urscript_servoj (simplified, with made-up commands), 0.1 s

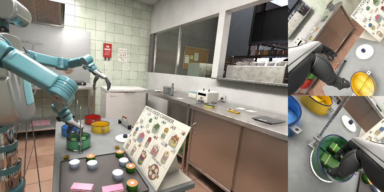R joints 65 21 -116 105 21 -73 109, 352 -63 831, -14 0 -99, 99 1 -14, 20, tips 15 22 124, 15 71 125, 6 44 63. L joints 81 36 -75 100 55 -73 47, 548 120 1117, 0 0 -100, -96 29 0, 81, tips 15 1 124, 21 -95 125, 4 -95 126. Torso joints 419. Base. Camera 273 -1104 1279, 45 88 -16, 89 -45 6
right: servoj([1.1305, 0.3694, -2.0277, 1.8252, 0.3722, -1.2673, 1.9048])
right: rq_move(201)
right: set_thumb([0.015, 0.022, 0.124])
right: set_index([0.015, 0.071, 0.125])
right: set_middle([0.006, 0.044, 0.063])
left: servoj([1.4201, 0.6263, -1.3176, 1.7381, 0.9630, -1.2656, 0.8163])
left: rq_move(40)
left: set_thumb([0.015, 0.001, 0.124])
left: set_index([0.021, -0.095, 0.125])
left: set_middle([0.004, -0.095, 0.126])
set_torso([0.419])
set_base([0.000, 0.000, 0.0000])

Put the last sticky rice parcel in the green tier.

right: servoj([1.1858, 0.4024, -1.9865, 1.9365, 0.4285, -1.3414, 1.8823])
right: set_index([0.015, 0.070, 0.125])
left: servoj([1.3585, 0.6133, -1.3408, 1.7034, 0.8728, -1.2366, 0.8848])
left: rq_move(39)
left: set_thumb([0.015, 0.002, 0.124])
